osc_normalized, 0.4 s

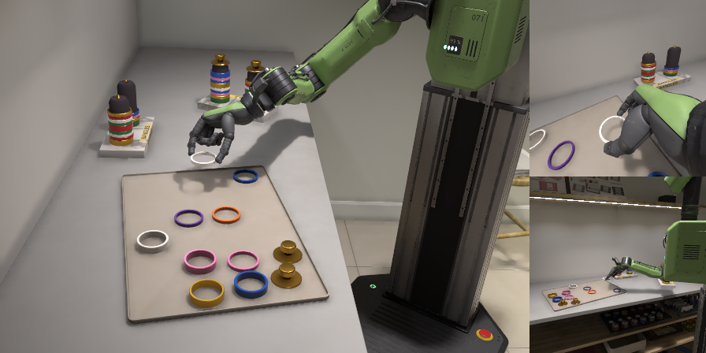R 511 -404 885, 66 10 -74, 13 -99 -1, 37, tips 16 10 125, 15 81 126, 6 44 71, -10 40 63. Base. Camera 1401 349 1450, -74 -49 -47, -57 82 5

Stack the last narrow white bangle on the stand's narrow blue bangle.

[-0.092, -0.410, 0.173, -0.020, 0.015, -0.435, 0.29, 0.000, 0.000, 0.000, 0.000, 0.000, 0.000, 0.000, 0.000, 0.000, 0.000, 0.000, 0.000, 0.000, 0.000, 0.000]
